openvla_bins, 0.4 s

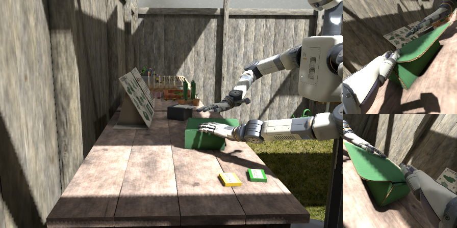R 207 46 1571, -36 90 -25, -69 -43 -58, 29, tips 56 104 74, 27 143 97, 4 153 102, -17 145 97, -40 123 86. L 195 127 1338, -30 70 65, 61 66 -44, 30, tips 59 -103 74, 27 -143 97, 4 -153 102, -18 -145 97, -40 -123 85. Base. Camera 428, 0 -98 -21

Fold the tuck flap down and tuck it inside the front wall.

129 98 96 144 174 109 78 128 128 128 128 128 128 128 128 128 128 128 128 128 128 128 128 128 128 128 128 128 78 126 128 128 128 128 128 128 128 128 128 128 128 128 128 128 128 128 128
